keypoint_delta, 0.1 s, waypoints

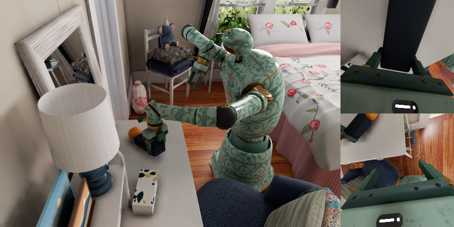R 128 578 1124, -38 89 -27, -19 21 96, 110. L -60 735 777, 2 100 -3, 75 1 66, 71. Camera 797, 0 57 82, 100 -1 0

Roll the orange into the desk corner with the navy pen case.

R500500500 L490500511491500493506500506
